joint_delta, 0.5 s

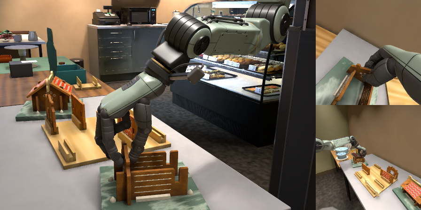R joints -18 15 80 -23 -64 41, 666 133 93, 2 1 -100, 95 -31 1, 7, tips 20 41 149, 31 68 150, 9 68 150, -14 52 68. Torso joints 822. Camera 898 668 371, -47 -83 -29, -87 49 1

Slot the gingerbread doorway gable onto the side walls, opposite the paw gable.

R500500512502489495509t500497500i500506500m499506500r500497510
